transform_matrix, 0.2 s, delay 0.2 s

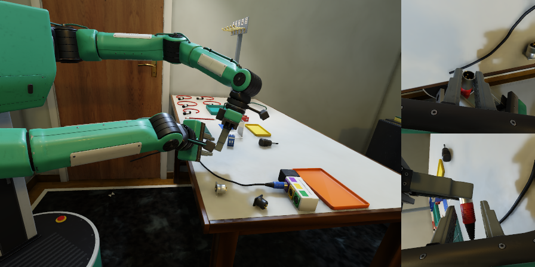R 669 289 72, 20 88 -43, 16 -46 -87, 36. L 697 304 74, -20 -27 -94, 33 -92 19, 18. Camera 914 -289 347, -41 84 -35, 88 46 8
right matrix: 0.968 0.160 0.196 0.669 -0.102 -0.462 0.881 0.289 0.231 -0.872 -0.431 0.072; gripper: 0.036
left matrix: 0.922 0.333 -0.196 0.697 0.277 -0.923 -0.265 0.304 -0.269 0.191 -0.944 0.074; gripper: 0.018

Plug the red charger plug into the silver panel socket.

right matrix: 0.967 0.160 0.197 0.670 -0.103 -0.462 0.881 0.289 0.232 -0.872 -0.431 0.072; gripper: 0.000
left matrix: 0.922 0.333 -0.196 0.697 0.277 -0.923 -0.265 0.304 -0.270 0.190 -0.944 0.074; gripper: 0.000
